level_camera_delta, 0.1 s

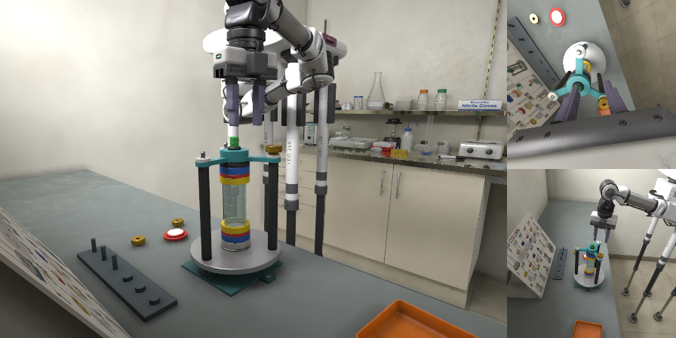R -14 22 559, -1 100 0, 82 1 58, 42. Base. Camera 302, 0 20 98, 100 0 0

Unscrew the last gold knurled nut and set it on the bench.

R538508465499533500500
